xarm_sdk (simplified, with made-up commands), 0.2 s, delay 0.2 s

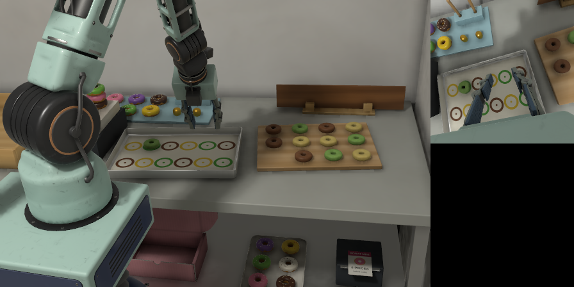R 552 -59 81, 46 7 -88, 14 -99 -1, 52. Camera -559 -437 664, 83 27 -49, 26 -96 -8
arm.set_servo_cartesian([552.2, -59.2, 81.4, -179.5, -28.0, 7.7])
arm.set_gripper_position(323)

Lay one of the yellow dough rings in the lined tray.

arm.set_servo_cartesian([564.7, -150.7, 82.9, -179.6, -29.1, 6.2])
